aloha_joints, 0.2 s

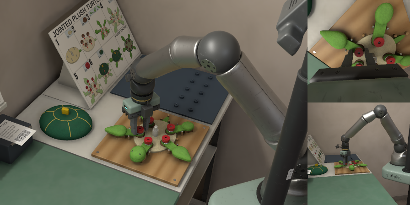R joints -65 37 -39 107 31 47 0, 447 287 35, 0 0 -100, 18 -98 0, 33. Torso joints 454. Base. Camera -707 787 1104, 72 -34 -61, -38 -92 6
[-1.136, 0.645, -0.682, 1.863, 0.538, 0.826, -0.006, 0.30, 0.454, 0.000, 0.000, 0.000]

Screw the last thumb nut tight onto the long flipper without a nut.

[-1.041, 0.605, -0.554, 1.863, 0.431, 0.792, -0.393, 0.30, 0.454, 0.000, 0.000, 0.000]
